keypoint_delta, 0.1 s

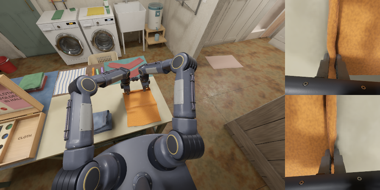R 16 722 548, 1 100 -4, -26 4 97, 5. L -125 722 515, 1 100 -4, 18 -4 -98, 12. Base. Head -16 56. Camera 1556, 0 83 56, 100 0 0

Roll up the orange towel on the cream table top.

R501503498501500495499501504 L500503497500501504501500496 B500500500
